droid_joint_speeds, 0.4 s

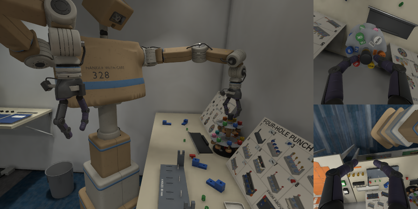R joints 126 35 -117 119 -71 22 45, 347 -253 1097, 0 0 -100, -57 82 0, 38, tips 0 -27 146, 0 27 147. L joints 101 43 -122 46 -78 23 72, 451 520 1010, 0 0 -100, -93 35 0, 38, tips 0 27 145, 0 -27 146. Torso joints 598. Base. Camera 830 -371 1291, -72 64 -26, 66 75 1

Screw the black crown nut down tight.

[-0.01, 0.00, 0.00, 0.00, 0.01, -0.01, 0.00, 0.70, 0.000, 0.000, 0.000, 0.000, 0.000, 0.000, -0.04, 0.00, 0.08, -0.04, -0.03, -0.04, 2.07, 0.70, 0.000, 0.000, 0.000, 0.000, 0.000, 0.000, 0.004, 0.000, 0.000, 0.000]
